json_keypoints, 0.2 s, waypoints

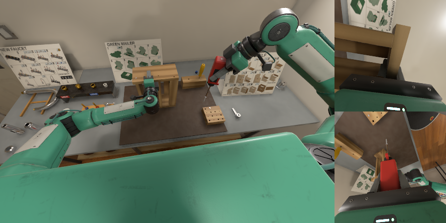R 472 -264 383, 21 46 -86, -91 42 0, 42. L 638 14 276, 100 -1 0, 0 0 100, 18. Base. Head -9 58. Camera 124 -12 702, 52 -8 -85, -15 -99 0
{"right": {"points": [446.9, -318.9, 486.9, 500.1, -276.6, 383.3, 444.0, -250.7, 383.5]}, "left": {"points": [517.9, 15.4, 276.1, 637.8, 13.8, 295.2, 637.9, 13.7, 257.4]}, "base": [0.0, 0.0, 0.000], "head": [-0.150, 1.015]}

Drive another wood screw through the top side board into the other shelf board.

{"right": {"points": [464.8, -268.7, 522.6, 514.3, -224.7, 419.2, 467.6, -202.3, 419.3]}, "left": {"points": [517.5, 15.2, 276.7, 637.4, 13.5, 287.9, 637.6, 13.4, 267.9]}, "base": [0.0, 0.0, -0.001]}
